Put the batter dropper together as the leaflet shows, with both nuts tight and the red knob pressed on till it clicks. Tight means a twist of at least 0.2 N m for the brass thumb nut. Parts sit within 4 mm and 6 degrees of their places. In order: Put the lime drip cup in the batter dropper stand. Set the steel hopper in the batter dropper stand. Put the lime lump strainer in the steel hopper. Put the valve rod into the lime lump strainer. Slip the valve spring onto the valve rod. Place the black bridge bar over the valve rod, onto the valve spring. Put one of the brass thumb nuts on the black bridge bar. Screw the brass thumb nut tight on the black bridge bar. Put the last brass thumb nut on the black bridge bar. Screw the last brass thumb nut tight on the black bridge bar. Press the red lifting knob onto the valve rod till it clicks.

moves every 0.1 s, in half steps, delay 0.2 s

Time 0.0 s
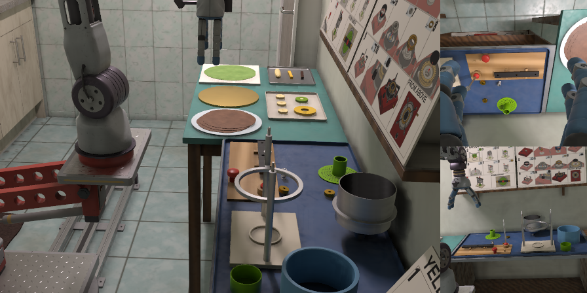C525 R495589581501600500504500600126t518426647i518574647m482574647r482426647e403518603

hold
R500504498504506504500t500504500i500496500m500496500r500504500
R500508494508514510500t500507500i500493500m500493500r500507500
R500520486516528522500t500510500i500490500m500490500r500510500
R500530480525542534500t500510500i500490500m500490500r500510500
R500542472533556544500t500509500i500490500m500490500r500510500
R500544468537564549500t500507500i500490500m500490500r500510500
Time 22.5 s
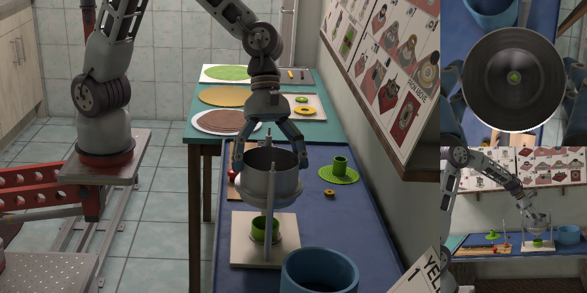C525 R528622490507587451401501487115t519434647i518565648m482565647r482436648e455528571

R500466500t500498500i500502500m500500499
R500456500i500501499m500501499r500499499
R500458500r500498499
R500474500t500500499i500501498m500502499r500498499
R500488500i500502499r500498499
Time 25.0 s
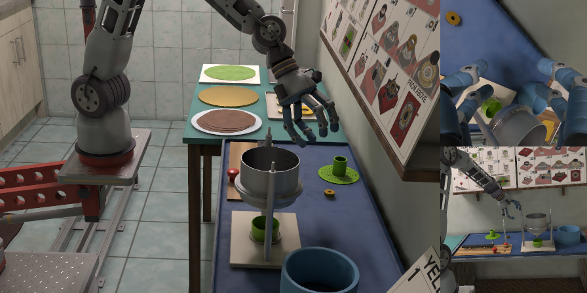C525 R561622527548578459564437456057t519463647i518536647m482535647r482465647e455525583

R545540565466414529500t500502500i500500499m500501500r500499500
R545542565464416527500i500504500
R543542567464416527500m500506501r500494501
R543542567464416527500i500503501
R543542569464414527500r500499500
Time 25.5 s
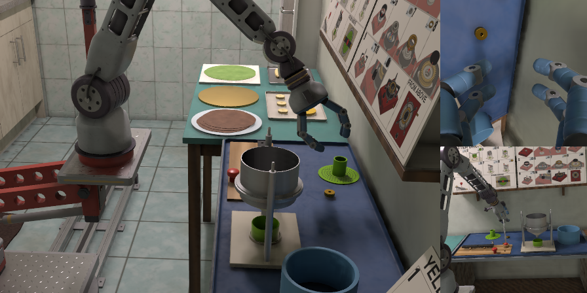C525 R573632545554580474583456534053t519466647i518534646m482534647r482466647e464528584

R541544569464414525500
R539542567464414523500
R535540561466420521500
R531536554472430516500
R521526538480450512500
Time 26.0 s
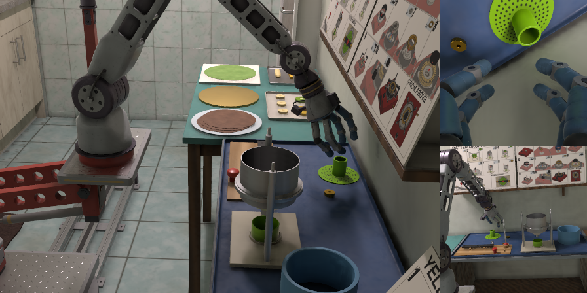C525 R583643562551585486540491591053t519466647i518535647m482534647r482465647e475534586

R512514522488468508500
R506506512494484504500
hold
hold
hold
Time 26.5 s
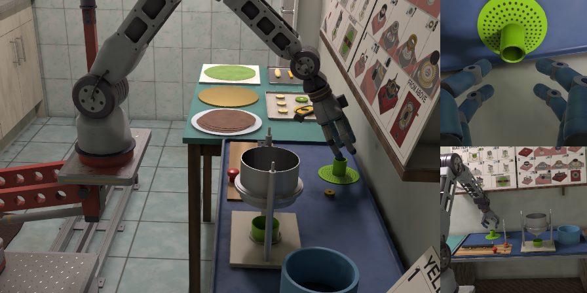C525 R586646566549587490521500598053t519466647i518535647m482534647r482465647e480537587

R502512498t500503500i500496500m500497500r500504500
R504526498i500495499m500495499r500505499
R506534496t500509499i500488498m500488498r500512498
R506532498t500502500i500499500m500499500r500501500
R504520498
R502506500i500504501m500504501r500496501
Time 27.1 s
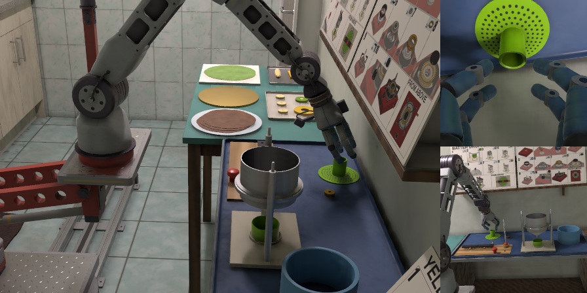C525 R586651566549587490521500598040t519471646i518527646m482527645r482472645e483540586

hold
Rt500499500
Rt500502500i500498500m500499500r500501500
Rt500505500i500495500m500495500r500505500
hold
Rt500505500i500495500m500495500r500505500
